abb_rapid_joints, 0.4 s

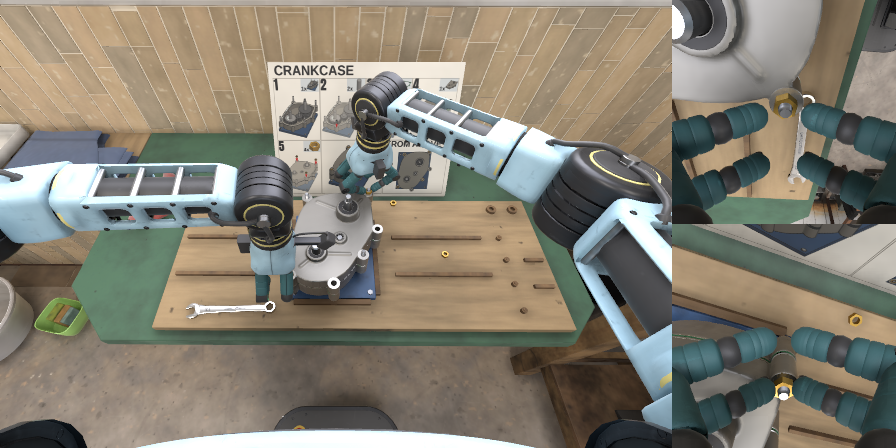R joints 77 15 -84 65 -105 83 -58, 573 -61 103, 8 3 -100, 31 -95 0, 7, tips 19 -12 109, 19 12 109, -19 13 109, -19 -13 108. L joints 80 38 -94 121 -103 90 -92, 362 102 109, 0 8 -100, -100 -7 0, 18, tips 19 17 109, 19 -17 109, -19 -17 109, -19 17 109. Torso joints 788. Base. Head 0 55. Camera 126 1 607, 57 0 -82, 0 -100 0
T_ROB_R: MoveAbsJ [76.7,15.3,-83.9,65.4,-105.4,82.6,-58.3], vmax, fine, tool0;
T_ROB_R: g_MoveTo 7.2;
T_ROB_R: Set_thumb [18.5,-11.5,109.0];
T_ROB_R: Set_index [18.6,11.9,109.0];
T_ROB_R: Set_middle [-18.6,12.8,109.2];
T_ROB_R: Set_ring [-18.6,-13.4,108.5];
T_ROB_L: MoveAbsJ [79.6,37.8,-94.3,120.8,-103.0,89.7,-92.3], vmax, fine, tool0;
T_ROB_L: g_MoveTo 17.6;
T_ROB_L: Set_thumb [18.8,17.0,109.2];
T_ROB_L: Set_index [18.6,-16.7,109.0];
T_ROB_L: Set_middle [-18.6,-16.8,108.9];
T_ROB_L: Set_ring [-18.6,16.5,109.3];
Set_torso [787.5];
Set_base [0.0,0.0,0.0];
Set_head [0.0,55.1];

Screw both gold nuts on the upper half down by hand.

T_ROB_R: MoveAbsJ [76.2,15.3,-83.1,65.3,-107.7,85.0,-27.8], vmax, fine, tool0;
T_ROB_R: g_MoveTo 0.0;
T_ROB_R: Set_thumb [18.5,-5.0,109.0];
T_ROB_R: Set_index [18.6,6.6,108.5];
T_ROB_R: Set_middle [-18.6,10.4,109.1];
T_ROB_R: Set_ring [-18.6,-12.9,108.6];
T_ROB_L: MoveAbsJ [75.1,37.5,-89.8,120.7,-101.0,91.5,-37.2], vmax, fine, tool0;
T_ROB_L: g_MoveTo 17.4;
T_ROB_L: Set_thumb [18.9,17.0,109.2];
T_ROB_L: Set_index [18.6,-16.7,109.1];
T_ROB_L: Set_middle [-18.6,-16.4,108.9];
Set_base [0.0,-0.2,0.0];
Set_head [0.1,55.1];
